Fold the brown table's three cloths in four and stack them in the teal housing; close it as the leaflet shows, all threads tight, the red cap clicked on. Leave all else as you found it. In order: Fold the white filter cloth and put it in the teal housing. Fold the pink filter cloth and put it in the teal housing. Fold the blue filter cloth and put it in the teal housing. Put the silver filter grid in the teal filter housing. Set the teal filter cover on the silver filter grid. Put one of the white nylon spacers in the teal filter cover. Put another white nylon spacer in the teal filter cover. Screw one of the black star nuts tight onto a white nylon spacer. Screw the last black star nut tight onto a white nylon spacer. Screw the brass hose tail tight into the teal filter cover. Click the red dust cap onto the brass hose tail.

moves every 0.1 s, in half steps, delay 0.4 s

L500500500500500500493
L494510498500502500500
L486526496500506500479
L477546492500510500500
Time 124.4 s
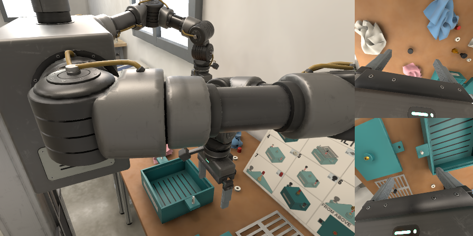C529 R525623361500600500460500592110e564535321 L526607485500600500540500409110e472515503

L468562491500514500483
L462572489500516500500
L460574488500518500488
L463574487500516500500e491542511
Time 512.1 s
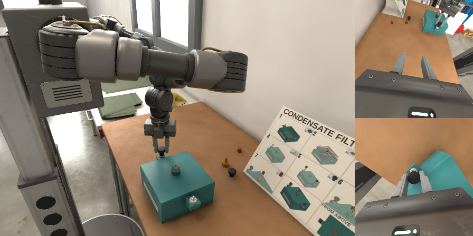C529 R484631418500600500599500489030e532544387 L484605524534553422409499460040e401539580

R498500499500534500500
R498500499500534500500
R498500499500532500500
R500500500500532500500
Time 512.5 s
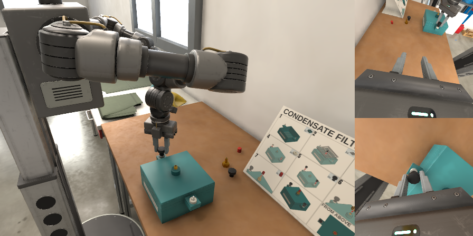C529 R484631418500600500594500466030e532545387 L484605524534553422409499460040e401539580

R500500500500534500500
R500500500500534500500
R500500500500534500500
R500500500500532500500
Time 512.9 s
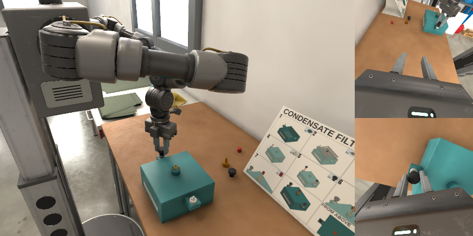C529 R485631418500600500584500445030e532545387 L485605524534553422409499460040e401539580

R500500500500532500500
R500500500500534500500
R500500500500534500500
R500500500500524500500
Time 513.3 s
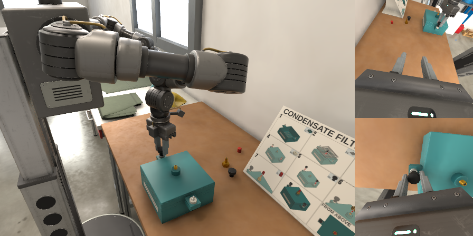C529 R485631418500600500569500427030e532545387 L484605524534553422409499460040e401539580

hold
hold
R500500500500502500500
R500500500500524500500
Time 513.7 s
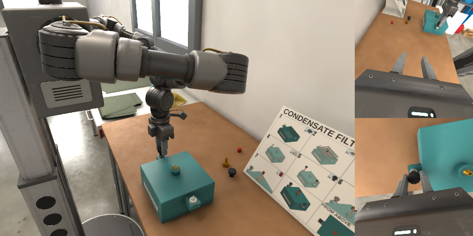C529 R485632418500600500550500413030e532545387 L484605524534553422409499460040e401539580

R501500498501554498500
R501500498501574498500
R501500498500580500500
R499500497500582500500
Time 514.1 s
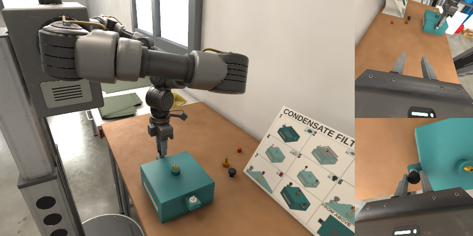C529 R485632418500600500546500411030e532545386 L484605524534553422409499460040e401539580

R498500499500580500500
R498500499500580500500
R498500499500580500500
R498500499500580500500
